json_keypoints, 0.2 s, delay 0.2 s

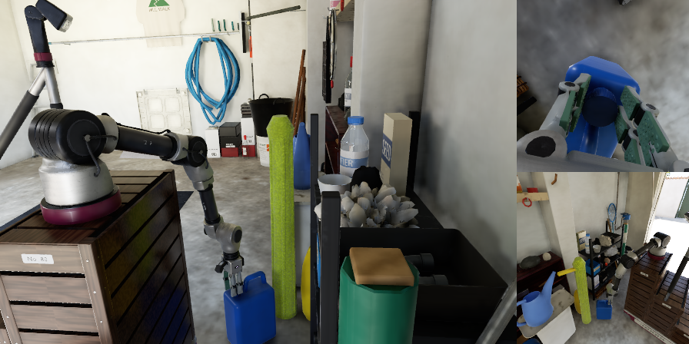R 524 365 304, -1 -1 -100, -64 77 0, 44. Camera 811 -834 1208, -13 94 -31, 99 12 -5
{"arm": {"points": [524.9, 366.9, 423.9, 544.2, 340.7, 304.0, 503.3, 389.6, 303.7]}}

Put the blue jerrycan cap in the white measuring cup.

{"arm": {"points": [534.9, 361.2, 428.7, 563.4, 356.7, 308.6, 505.7, 362.4, 308.7]}}
